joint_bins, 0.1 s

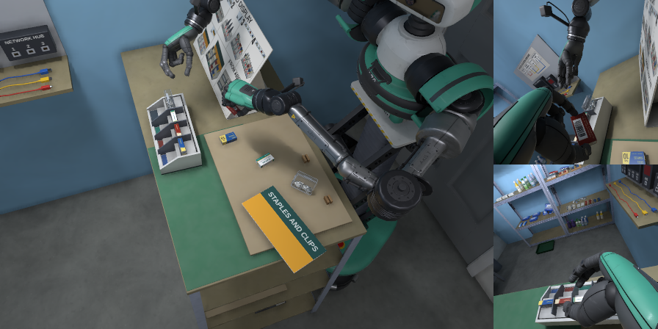R joints 105 65 -104 90 109 -32 55, 620 -235 1097, 14 79 -60, 95 -28 -15, 30, tips 15 24 124, 24 69 125, 6 69 125, -10 40 66, -22 39 60. L joints 83 35 -78 107 62 -38 19, 505 -85 1074, 26 -34 -91, -46 78 -42, 31, tips 15 -14 124, 15 -76 125, 6 -45 63, -10 -43 56, -22 -42 50. Torso joints 292. Base. Camera 756 674 1926, -21 -53 -82, -94 34 3

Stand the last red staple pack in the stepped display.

123 131 133 129 141 130 126 80 128 128 128 128 128 128 128 128 128 128 128 128 128 128 128 113 123 139 129 91 128 156 43 128 128 128 128 128 128 128 128 128 128 128 128 128 128 128 128 128 128 128
